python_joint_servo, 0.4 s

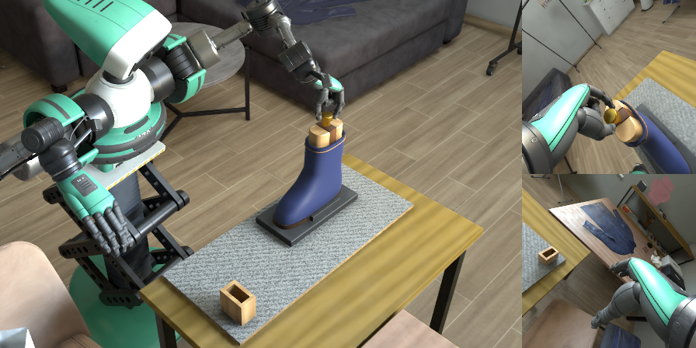R joints 116 88 -63 112 -89 94 -156, 443 -390 378, 0 0 -100, 100 0 0, 96, tips 15 -12 123, 21 106 124, 4 106 125, -13 107 122, -28 104 102. L joints 142 49 -111 99 82 -110 109, 534 297 319, -1 -2 -100, -34 -94 2, 13, tips 8 -27 124, 24 -67 126, 7 -44 69, -10 -41 62, -21 -41 56. Torso joints 175. Camera 1219 -923 1239, -46 63 -63, 80 59 0
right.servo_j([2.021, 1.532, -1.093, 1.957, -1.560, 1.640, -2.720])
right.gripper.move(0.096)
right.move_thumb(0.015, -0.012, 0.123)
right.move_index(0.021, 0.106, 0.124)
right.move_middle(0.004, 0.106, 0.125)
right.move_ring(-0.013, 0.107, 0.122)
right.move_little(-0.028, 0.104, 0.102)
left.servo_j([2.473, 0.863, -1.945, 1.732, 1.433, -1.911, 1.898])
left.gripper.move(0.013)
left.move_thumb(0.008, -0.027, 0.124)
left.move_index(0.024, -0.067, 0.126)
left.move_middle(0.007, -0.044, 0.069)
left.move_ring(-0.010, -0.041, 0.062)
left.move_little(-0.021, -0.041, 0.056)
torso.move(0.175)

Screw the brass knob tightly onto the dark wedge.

left.servo_j([2.473, 0.865, -1.945, 1.734, 1.433, -1.911, 1.898])
left.gripper.move(0.003)
left.move_thumb(-0.001, -0.033, 0.124)
left.move_index(0.032, -0.061, 0.126)
left.move_middle(0.006, -0.045, 0.069)
